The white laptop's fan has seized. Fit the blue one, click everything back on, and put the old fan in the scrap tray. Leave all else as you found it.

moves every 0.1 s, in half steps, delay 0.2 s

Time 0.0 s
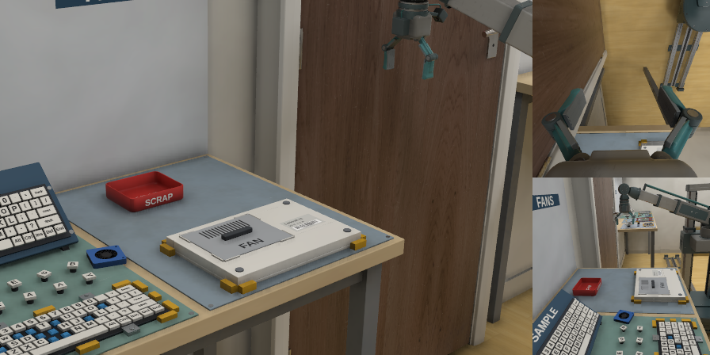C520 R582607724500600500567500426096e602558711

hold
B503500504
B512500515
B524499530
B536498544
B546498555
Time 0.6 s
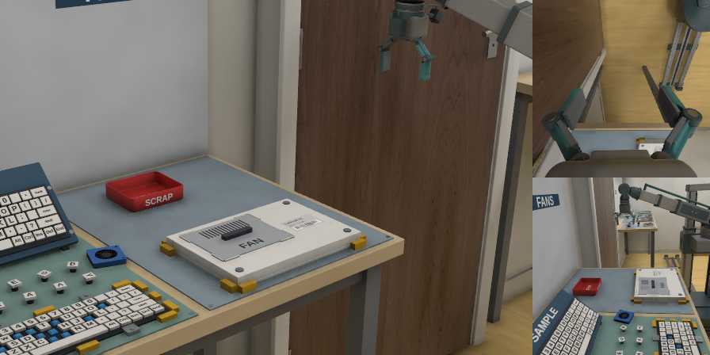C520 R578607718500600500569500428096e599558707

B554495564
B558491570
B559488573
B557486572
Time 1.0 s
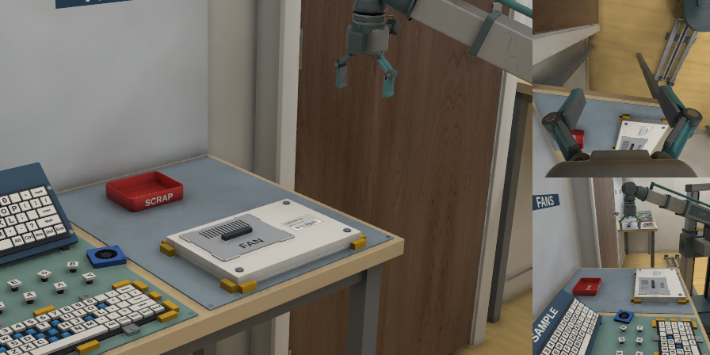C520 R550607678500600500581500441096e575558674

B553484567
B546482560
B538483551
B528487539
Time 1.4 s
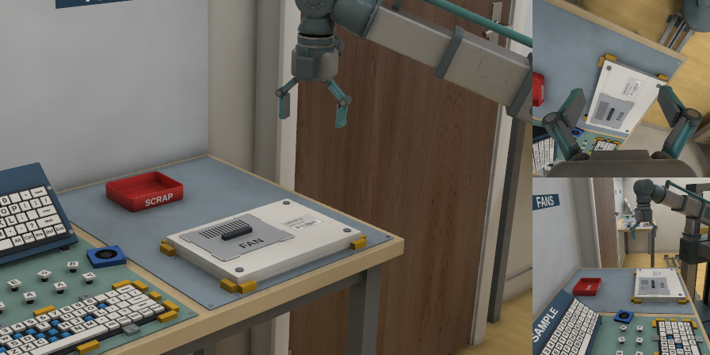C520 R523607627500600500591500459096e549558627

B517491524
B506496509
hold
hold
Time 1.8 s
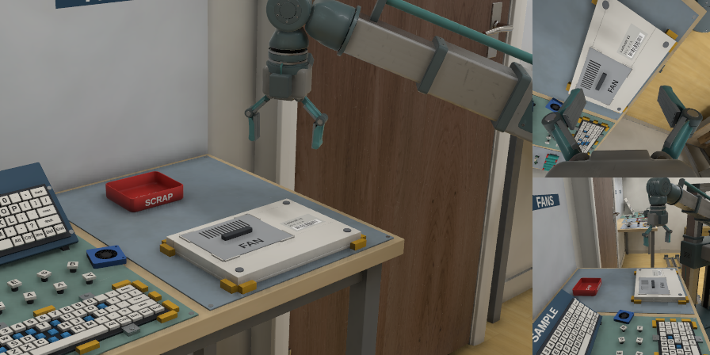C520 R513607602500600501595500469096e537558601

hold
hold
hold
R493506496500508500464
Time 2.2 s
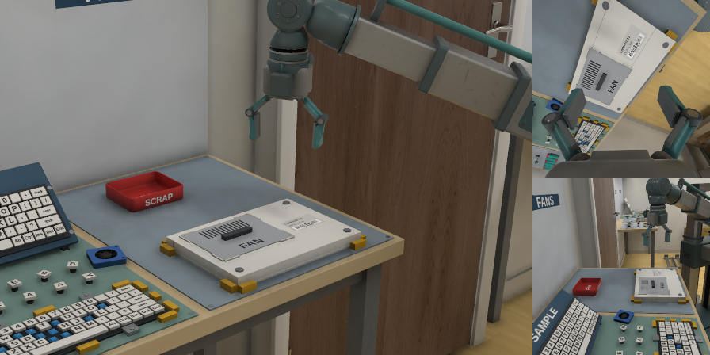C520 R513607603500600500595500468096e537558601

R482516490500518500500
R462534479500538500500
R445548470500556500500
R438556466500564500500
R438554466500564500500
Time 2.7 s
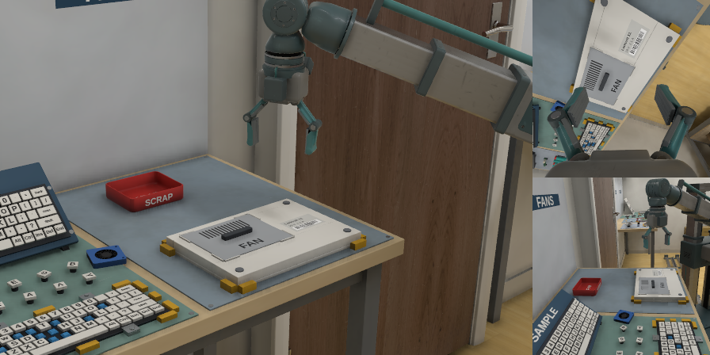C520 R511609602500600500591500460084e534560600

R451542473500550500500
R465530481499536501500
R482516490499520501500
hold
